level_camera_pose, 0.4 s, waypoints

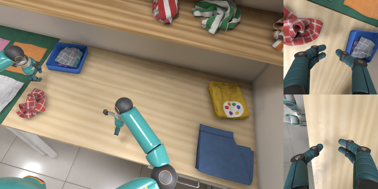R -62 925 396, -13 99 7, 20 -4 98, 40, tips 0 -29 146, 12 28 147, -12 28 147. L -524 910 685, 2 97 25, 7 -25 97, 25, tips 0 22 146, 12 -20 146, -12 -21 147. Base. Camera 1842, 5 84 53, 100 -6 0
R485731349487599507520496598040t500500500i500500500m500500500 L369727421502597525507475597025t500500500i500500500m500500500 B500500500

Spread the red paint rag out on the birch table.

L356721402498599510477490597032t500505500i500496500m500495500
